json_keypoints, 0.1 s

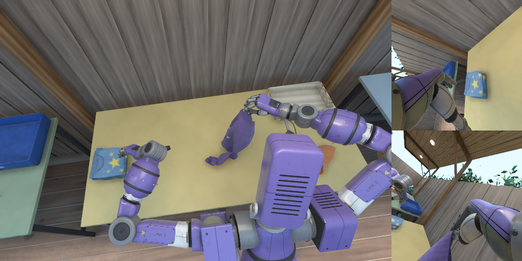R 516 -9 1218, 39 58 -71, 40 59 70, 0, tips 14 38 124, 22 50 125, 2 48 126, -12 47 122. L 416 517 1052, -26 43 -86, -76 -64 -9, 96, tips 15 12 123, 21 -106 124, 4 -106 125, -13 -107 122. Base. Camera 37 216 1943, 49 0 -87, -11 -99 -6
{"right": {"points": [468.3, -78.4, 1303.0, 511.6, -14.5, 1210.6, 519.6, -2.6, 1224.7], "thumb": [14.1, 38.1, 124.4], "index": [21.7, 49.7, 125.3], "middle": [2.4, 48.1, 125.6], "ring": [-12.4, 47.3, 122.0]}, "left": {"points": [447.3, 465.0, 1155.3, 371.6, 479.7, 1046.6, 460.2, 553.9, 1056.8], "thumb": [15.1, 12.0, 123.1], "index": [21.1, -105.7, 124.2], "middle": [4.0, -106.2, 125.3], "ring": [-12.5, -106.9, 121.6]}, "base": [0.0, 0.0, 0.000]}

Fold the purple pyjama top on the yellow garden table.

{"right": {"points": [466.0, -82.2, 1329.5, 518.3, -21.2, 1239.8, 527.0, -10.6, 1254.3], "thumb": [19.1, 72.1, 107.0], "index": [18.7, 30.6, 115.5], "middle": [5.1, 37.9, 118.9], "ring": [-12.4, 48.0, 122.0]}, "left": {"points": [447.1, 465.0, 1155.5, 371.3, 479.7, 1046.8, 460.0, 553.8, 1057.0]}, "base": [-0.2, 0.2, 0.000]}
